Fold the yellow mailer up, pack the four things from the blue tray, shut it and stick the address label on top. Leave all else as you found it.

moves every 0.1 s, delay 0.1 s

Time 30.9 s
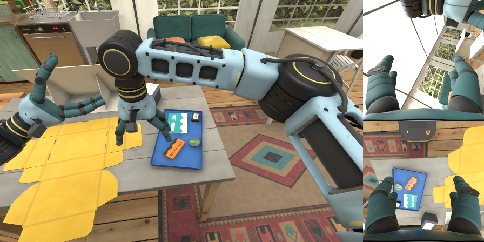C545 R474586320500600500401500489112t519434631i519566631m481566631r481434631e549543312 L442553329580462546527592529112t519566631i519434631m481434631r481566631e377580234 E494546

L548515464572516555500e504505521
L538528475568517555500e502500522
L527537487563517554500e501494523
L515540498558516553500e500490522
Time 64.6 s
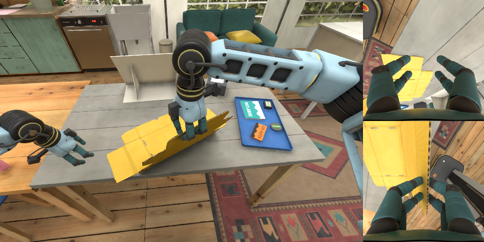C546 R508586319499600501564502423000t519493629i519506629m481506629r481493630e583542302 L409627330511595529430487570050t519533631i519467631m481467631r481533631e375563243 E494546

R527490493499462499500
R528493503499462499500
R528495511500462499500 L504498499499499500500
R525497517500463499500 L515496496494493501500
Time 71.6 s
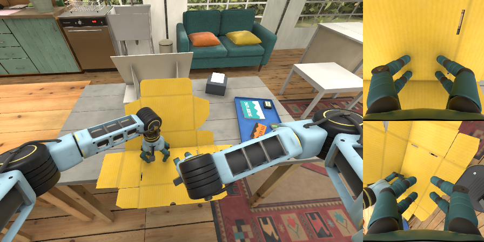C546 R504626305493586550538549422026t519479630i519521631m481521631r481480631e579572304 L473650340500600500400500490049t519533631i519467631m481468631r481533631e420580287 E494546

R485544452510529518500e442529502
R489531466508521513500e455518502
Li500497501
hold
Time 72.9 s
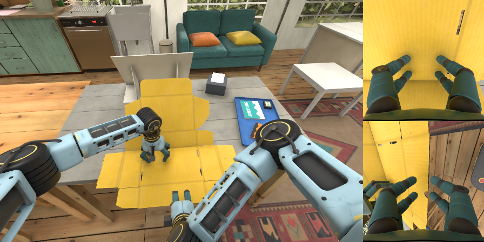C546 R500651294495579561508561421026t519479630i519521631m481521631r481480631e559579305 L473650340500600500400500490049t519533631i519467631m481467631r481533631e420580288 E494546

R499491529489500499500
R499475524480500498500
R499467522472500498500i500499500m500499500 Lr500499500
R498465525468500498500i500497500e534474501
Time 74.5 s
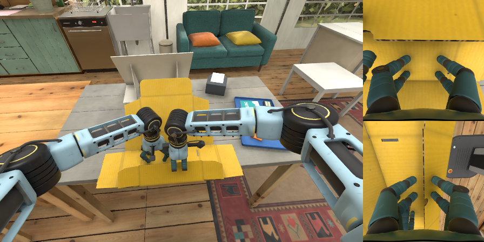C546 R497642328500600500509500400027t519479631i519523632m481523632r481480631e568567308 L473650341500600500400500490049t519533631i519468631m481463631r481533631e420580288 E494546

Ri500490497 Lm500503500
Rm500489497 Lm500504500
Ri500490497
Ri500489497m500488496 Lm500505500
R501497496503500500500t500490500i500501499m500499498r500489501 Lm500505500
R502488482507500500500i500502499m500501498 Lm500506500
R503485466512500501500i500504498m500503498r500491500 Li500494501
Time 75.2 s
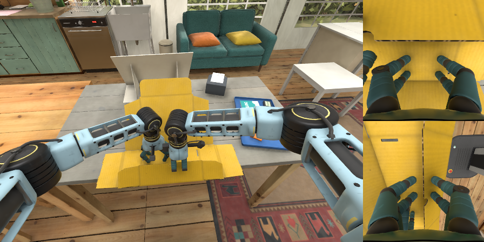C546 R497642327499600501509501400033t519474632i519523631m481523631r481475631e569566307 L473650340500600500400500491050t519534631i519468631m481464631r481533631e420580288 E494546

R504490453515500501500i500504499m500504499 Lm500506500r500498501
R504497456514500501500i500505500m500504500 Lm500507500
R502500471i500505501m500504501 Lt500501501
Rm500504501 Lm500507499
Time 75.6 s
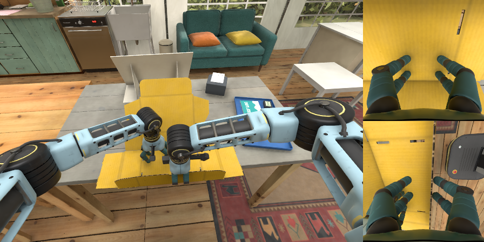C546 R499638314498598517509517402042t519469631i519528630m481527630r481469631e573564307 L473650340500600500400500491050t519534631i519468631m481465631r481533631e420580288 E494546

Rm500503501 Lt500501500
R500501499 Lr500498500
Lm500500501
Li500494501m500497501
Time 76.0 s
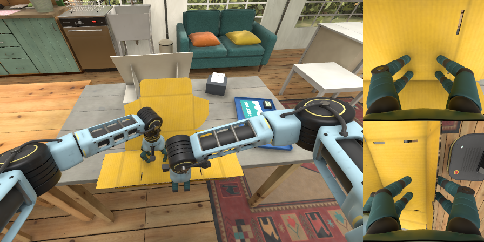C546 R499638312498598519509519402045t519469631i519530631m481530631r481469631e573564307 L473650340500600500400500491050t519533631i519467631m481471631r481533631e420580288 E494546

Lm500496500
R500501501 Lm500495500
R500502502
Lm500496501
hold
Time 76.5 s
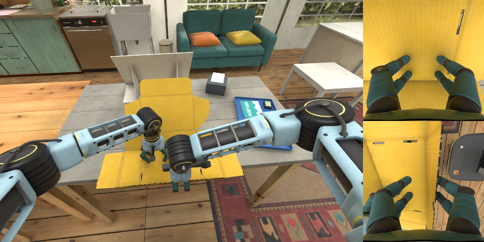C546 R499639313498598519509519402045t519469631i519530631m481530631r481469631e573564307 L473650340500600500400500491050t519533631i519467631m481467631r481532631e420580288 E494546

hold
R520504500494499509500 Lr500500501
R540508500488498518500
R558511500483497525500e591503457 Li500495501m500497501
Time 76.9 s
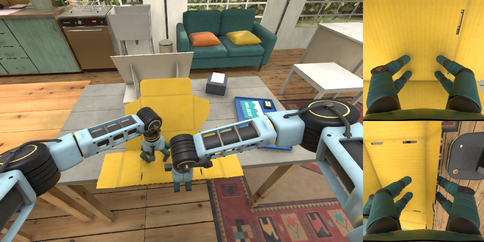C546 R504640313491599513509514401045t519469631i519530631m481530631r481469631e583565304 L474650340500600500400500491050t519532631i519466631m481467631r481532631e421580288 E494546

R563511500483497527500 Lt500503501
R563508502488498525500
R562506504493499521500
R562504505497500518500
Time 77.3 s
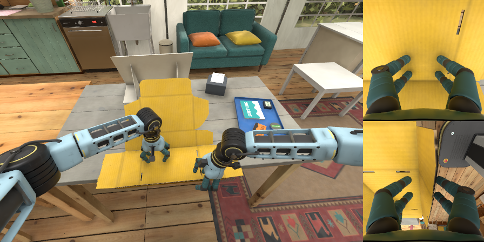C546 R523643313463593497510501400045t519469631i519530631m481530631r481469631e609566286 L473650340500600500400500491050t519533631i519467631m481468631r481533631e420580288 E494546

R558503507498500515500
R538503515499500510500
R515503524
R498502531500500500500 Lt500502500m500496500r500500499
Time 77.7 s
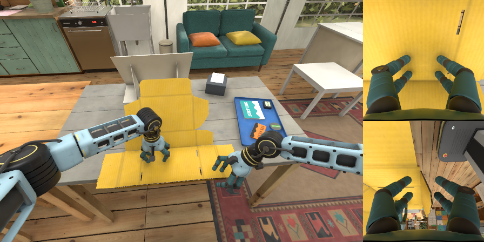C546 R537644317450587495510500400045t519469631i519530631m481530631r481469631e617565275 L473650340500600500400500491050t519533631i519467631m481468631r481533631e420580288 E494546

R492501533500500497500 Lm500495500
R491499534501500494500
R489497533501500491500e478498529
R483497529500500488500e472495534 Lm500495501r500500501
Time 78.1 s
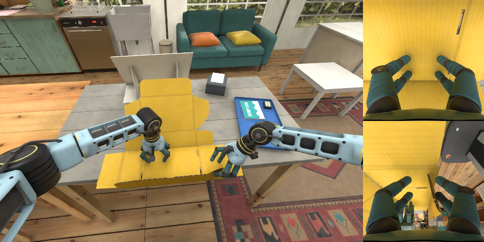C546 R535644328455589495510500401045t519469631i519530631m481533631r481469631e612566283 L473651340500600500400500491050t519533631i519467631m481467631r481533630e420580288 E494546

R476498523498499486500m500497500
R470499517497498485500m500496500
R466500510496498485500m500495500
R465501503496499485500
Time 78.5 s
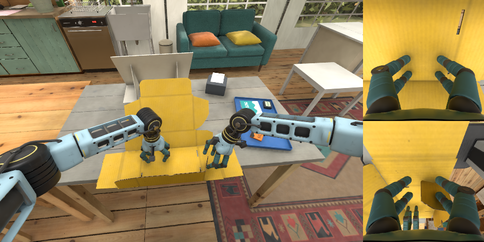C546 R527644334469595491512495401045t519469631i519530631m481533631r481469631e600565295 L473651340500600500400500491050t519533631i519467631m481467631r481533631e420580287 E494546

R465503495496499486500m500495500
R467505488497499487500
R471507482498499489500 Li500494502m500495501
R476509477m500501500
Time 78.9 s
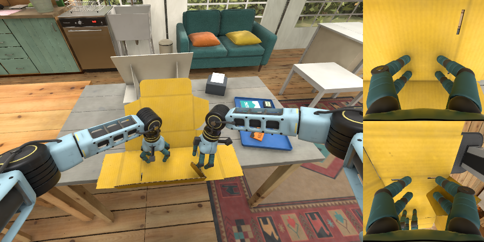C546 R517645331484598487512489401045t519469631i519530631m481528631r481469631e587564302 L473651340500600500400500491050t519533631i519467631m481467631r481533631e420580287 E494546

R481509475
R488507481m500502500 Lt500502501m500495501
R494502491m500503500
R502491503
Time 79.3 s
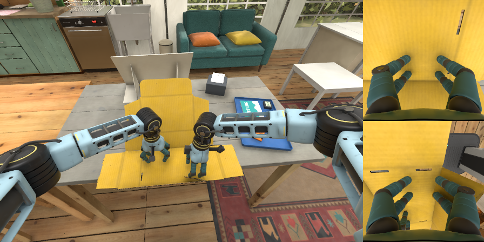C546 R512647324487598487512489401045t519469631i519530631m481529631r481469631e584565303 L473650340500600500400500491050t519533631i519467631m481466631r481533631e420580287 E494546

R506477511m500503500 Lm500496501
R507458511m500503500 Li500494501
R508446509t500494500i500506501m500508500r500495500 Lt500502501m500497501r500501501
R520451512t500493500i500508501m500511500r500493500
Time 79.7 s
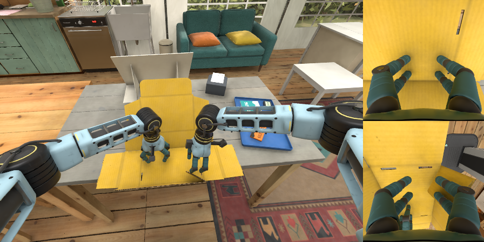C546 R514636327487598487512489401047t519468632i519532631m481532631r481468631e587560302 L473650340500600500400500491050t519533631i519467632m481466632r481533631e420580287 E494546

R536465520m500508500
R551483528500501502500m500503500e528491485 Lm500497500
R557498534501502507500 Li500494500m500498500
R557511538503505519500m500499500 Lt500502500r500501500
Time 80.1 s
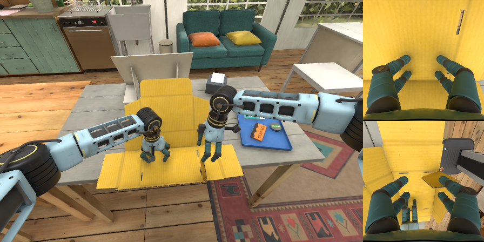C546 R528627336484598488511490401059t519463631i519538632m481539631r481462631e596557298 L473650340500600500400500491050t519533632i519467631m481466631r481533631e420580288 E494546

R554520542506508530500
R549526547507511535500
R544530551507511534500 Lr500501500
R537533556506511528500 Lm500498500
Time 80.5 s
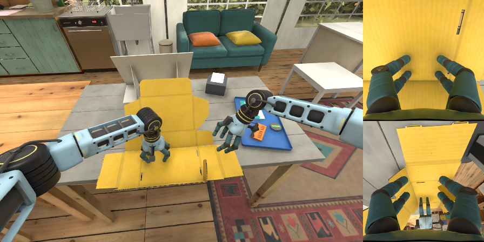C546 R543634350450586495504497400060t519463631i519538632m481538631r481462631e606565289 L473650340500600500400500491050t519533631i519467631m481466631r481533631e420580288 E494546

R528534556504509522500
R517525540502507514500 Li500493501m500499500
R506515521
Lm500499501
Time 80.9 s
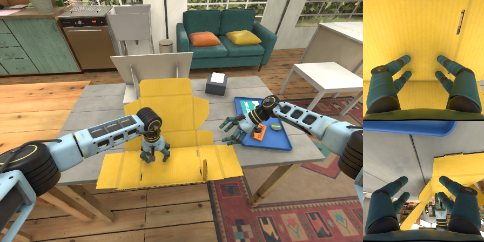C546 R550643365433574502497499400060t519463631i519538632m481538631r481462631e597575293 L473650340500600500400500491050t519534631i519467631m481466631r481533631e420580287 E494546

R499502502501501500500 Lt500501501
R499500501
hold
R495500500
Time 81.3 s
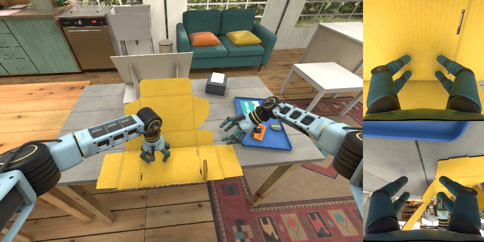C546 R550643365433574503496500400060t519463631i519538632m481538631r481462631e597575293 L473650340500600500400500491050t519533631i519467631m481466631r481533631e420580287 E494546

R488501499
R477502498
R465503497 Lt500500501m500500501
R459503493
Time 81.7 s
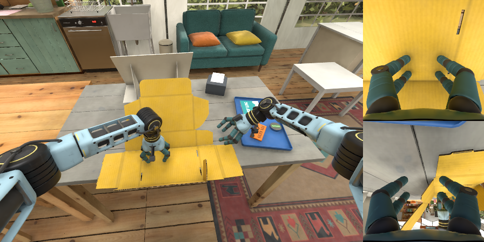C546 R544644365433574503496500400060t519463631i519538632m481538631r481462631e596575294 L473650340500600500400500491050t519533631i519467631m481466631r481533631e420580287 E494546

R460502487500500499500
R467501480500500498500 Li500493501
R478500473500500497500 Lt500501500
R487498467500498495500 Lt500501500i500494501
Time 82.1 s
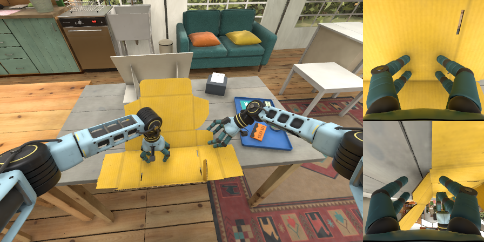C546 R533644359435576503495500400060t519463631i519538632m481538631r481462631e598574293 L473650340500600500400500491051t519533631i519466631m481466631r481534631e420580287 E494546

R495494465500496492500e520481489 Lt500501500
R496492465501495488500 Lt500500501m500501501r500499500
R492492465502495484500r500502500 Lt500499500
R484494468503495481500
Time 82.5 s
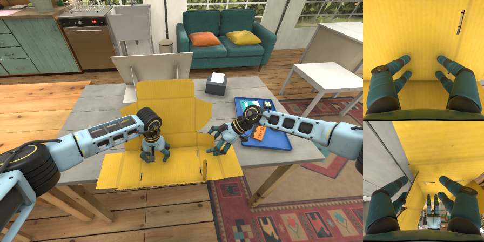C546 R532642348444583502499502400060t519463631i519538632m481538631r481460631e604568290 L473650340500600500400500491051t519534631i519467631m481467631r481534631e420580287 E494546

R476496472504493478500r500503500
R468499480505494476500r500504500
R464500488505496474500
R462504496504498475500r500504500
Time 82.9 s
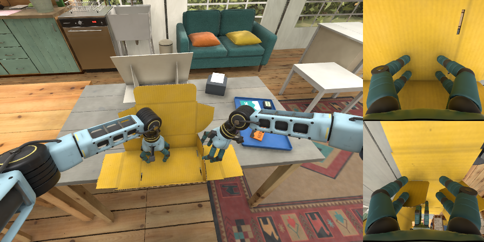C546 R524642340467594504506507400060t519463631i519538632m481535631r481461631e599562296 L473650340500600500400500491051t519534631i519467631m481466631r481534631e420580287 E494546

R462506506504499478500m500503500 Lr500498500
R465510513503499483500m500502500
R469514519502500488500
R477513517 Li500495501m500502500
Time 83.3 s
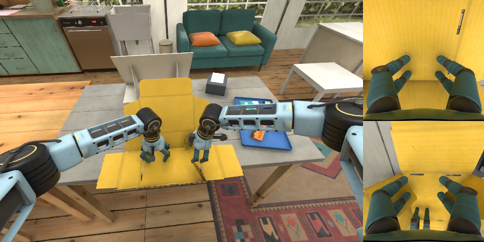C546 R513645343488599508509509401060t519463631i519538632m481538631r481464631e582561305 L473650340501600500400501491051t519533631i519466631m481466631r481533631e420580287 E494546

R486509512r500499500 Lt500499501r500498501
R496500505r500498500
R504490500500500501500m500499500
R507478498500500502500r500497500
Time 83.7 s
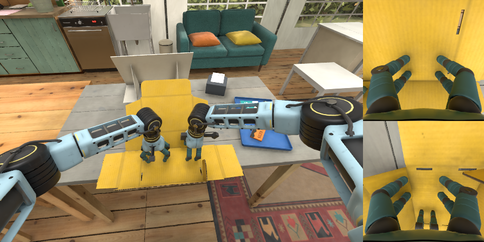C546 R510646345490599508509509401060t519463631i519538632m481538631r481464631e577562306 L473650340500600500400500491051t519533631i519466631m481466631r481533631e420580287 E494546

R506467498 Lm500503500
R504459499r500497501 Li500496501
R501453500r500497501e509476497 Lr500498500e502504499
R500459500
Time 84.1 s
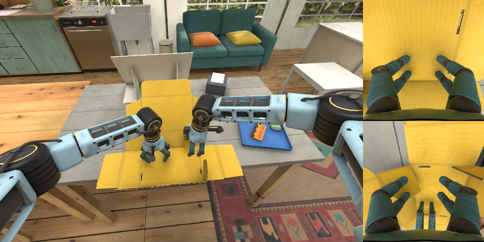C546 R512633345488599509509510401060t519463631i519538632m481538631r481461631e582556305 L473650340500600500400500491051t519533631i519466631m481466631r481533631e420580288 E494546

R500474500r500499500 Lm500504500
Rr500501499
hold
hold
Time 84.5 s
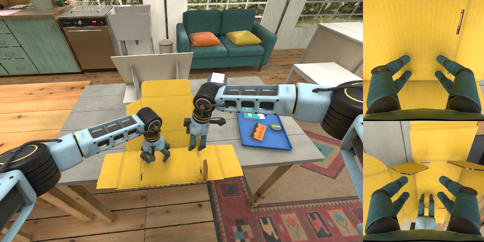C546 R512627345489599508509509401060t519463631i519538632m481538631r481461631e583553304 L473650340500600500400500491051t519533631i519466631m481466631r481533631e420580287 E494546

Li500497501
hold
hold
R499500501 Lm500505500
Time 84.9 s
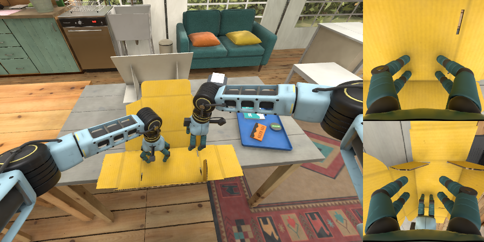C546 R512627345489599508509509401060t519463631i519538632m481538631r481462631e583553304 L473650340500600500400500491051t519533631i519466631m481466631r481533631e420580287 E494546

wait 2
Lt500499500
hold
Li500498501
Lm500505500
R499500500500502500500t500504499i500496499m500495500r500505500 L498507497t500505500i500492501m500500499r500502500
R495501498498514500500 L494490494i500491500m500499500r500503500
R490501496497529499500t500504500i500495500 L487472491500501500500t500506500i500490500m500498500r500504500
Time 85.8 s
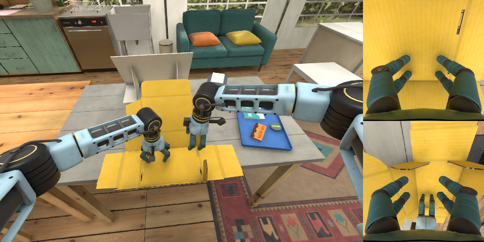C546 R511627344489599508505508400054t519465631i519536631m481535631r481465631e582552304 L473650339500600500400500491056t519536631i519464631m481467631r481534631e419580287 E494546

R487501493496540499500t500505499i500492499m500493499r500507499 L479462491504510498500i500493500m500496500r500504500
R486500491496544498500t500500501i500499500m500499500r500501500 L472464492508520495500t500501500i500501500m500496500
R486501490496545498500t500499500 L466477494511530492500i500503500
R485502492495545499500 L463487498512536490500t500499500i500504500
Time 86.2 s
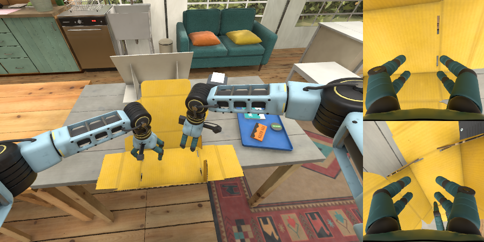C546 R507627342494600507459504409049t519467631i519532631m481532631r481468631e577552305 L465639337505600507401505509063t519539631i519459631m481463631r481537631e406575281 E494546

R486503493495546499500i500501500e479500505 L461493500513539490500
R487503494495546499500e480498504 L461495501513540490500
R489503493496546499500e481501504 L460495501514540490500
R490507493496544499500e484505503 L460495501514541489500
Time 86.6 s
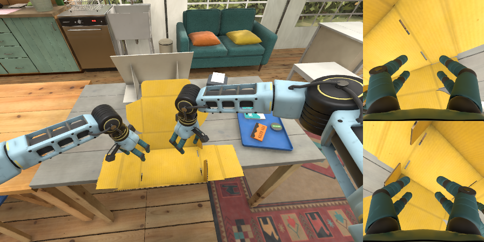C546 R503628340499600503418501442050t519467631i519533631m481532631r481467631e571552306 L453637337522596515416511553060t519538631i519462631m481462631r481538631e392574270 E494546

R491521494497534499500e483512503 L460495501515541489500
R492537495498523499500 L461495502515540489500
R495552497499512500500 L462497504515540489500
R498558498 L463498507515539489500
